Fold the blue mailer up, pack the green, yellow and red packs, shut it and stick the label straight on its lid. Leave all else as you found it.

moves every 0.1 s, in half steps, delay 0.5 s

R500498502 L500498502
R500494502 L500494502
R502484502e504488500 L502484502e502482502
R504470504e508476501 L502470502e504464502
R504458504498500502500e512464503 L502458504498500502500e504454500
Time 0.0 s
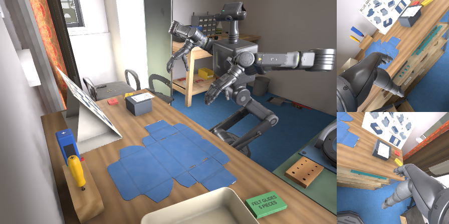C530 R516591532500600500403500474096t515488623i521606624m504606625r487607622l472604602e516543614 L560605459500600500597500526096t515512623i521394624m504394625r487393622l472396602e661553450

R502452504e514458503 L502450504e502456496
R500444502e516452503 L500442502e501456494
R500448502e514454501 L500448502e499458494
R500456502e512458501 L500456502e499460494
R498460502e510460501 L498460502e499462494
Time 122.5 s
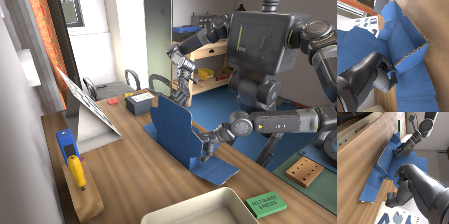C530 R505608448435571472544505410034t516513609i515580611m506543574r490540566l478539560e511571558 L525630380466587464574501433000t518462606i519448607m507455563r490457556l478458551e630568364

Rt541561475i507547487m498593532r493572549l488538544
Rt510563465i509533482m499592499r493602513l476571526
Rt488547471i506513490m500555480r496578483l485574495
Rt487524483i504504496m501518487r499534479l496543483
Rt492508495i501494505m500501499l501514489
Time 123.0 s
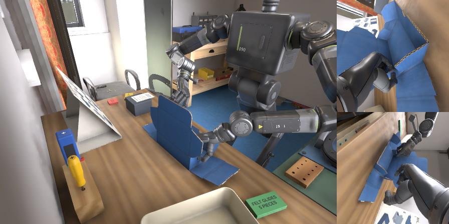C530 R505608448436571472544505411032t531521613i515591615m505543585r490539570l479539561e511571558 L525630381466587464574501433000t518462606i519448607m507455563r490457556l478458551e630568364

Rt498500501i498474513m500482510r501493505l501501499
Rt503497503i497454510m500458512r502469515l504486509
Rt504494505i498453498m500448502r503450510l506467510
Rt504495504i499470493m500461494r503454500l507459503
Rt502497502r502469492l505468494
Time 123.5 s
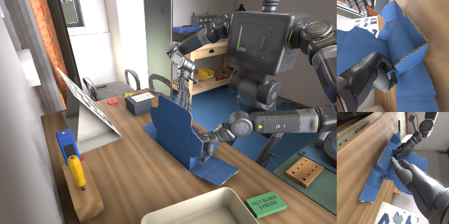C530 R505608447436571472544505411028t562601574i526641599m504648608r483642600l459618590e511571558 L525630381466587464574501433000t518462606i519448607m507455563r490457556l478458551e630568364

Rt501498501i500496498m500493496l502483494
Ri500498499l501493496
R500502498
R495524494500498502500
R491546491503494506500
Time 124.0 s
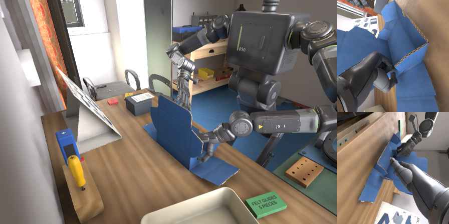C530 R505608447436571472544505411000t563598578i524588608m504596617r485600613l465594599e511571558 L525630381466587464574501433000t518462606i519448607m507455563r490457556l478458551e630568364

R491550491
R493538491
R493526491504500496500
R489520491509500489500
R483510487514500481500
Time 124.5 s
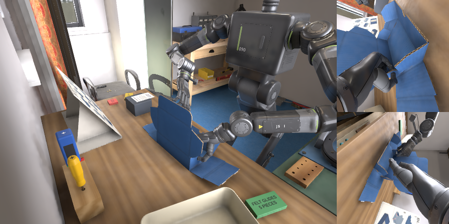C530 R505610447435571472545505411000t564595579i523580605m504584612r487579606l469568591e512572558 L525630381466587464574501433000t518462606i519448607m507455563r490457556l478458551e630568364

R480508484522500474500
R478510482524500474500
R478510484526500472500i501502502
R479512486526500472500
R481514486526500472500i501503502
